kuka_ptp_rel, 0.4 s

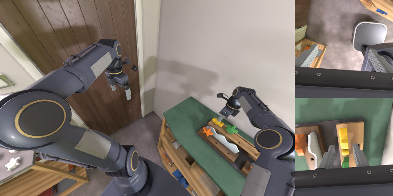R joints -13 62 -4 42 -17 80 -58, 650 -112 120, 0 0 -100, 96 -29 0, 38. L joints 31 -14 7 93 -17 93 -26, 269 412 334, 0 0 -100, 0 -100 0, 110. Torso joints 530. Base. Camera 38 51 687, 57 44 -70, 61 -79 0

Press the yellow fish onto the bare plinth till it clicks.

R: PTP_REL {A1 0.43, A2 0.74, A3 -0.03, A4 1.16, A5 -0.09, A6 -1.94, A7 0.17}
L: PTP_REL {A1 0.00, A2 0.06, A3 0.04, A4 -0.04, A5 -0.01, A6 0.01, A7 0.04}
